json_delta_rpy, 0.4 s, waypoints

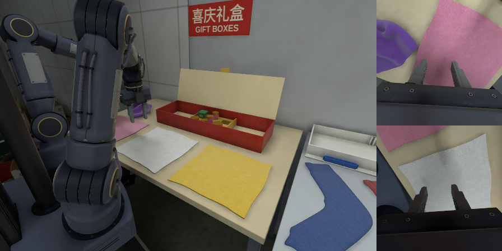R 342 49 126, 0 -1 -100, 99 -11 0, 47. L 387 309 107, 7 -8 -99, -85 -52 -2, 48. Base. Camera -6 -614 433, 62 65 -44, 72 -70 -3

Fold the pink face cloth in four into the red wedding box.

{"right": {"position": {"x": -3.7, "y": 134.1, "z": -58.4}, "rotation": {"roll": 0.5, "pitch": 0.1, "yaw": 15.5}}, "left": {"position": {"x": -84.2, "y": 74.4, "z": -41.3}, "rotation": {"roll": 4.1, "pitch": 3.8, "yaw": -20.0}}, "base": {"forward": 0.0, "left": 0.1, "turn_left": 0.0}}
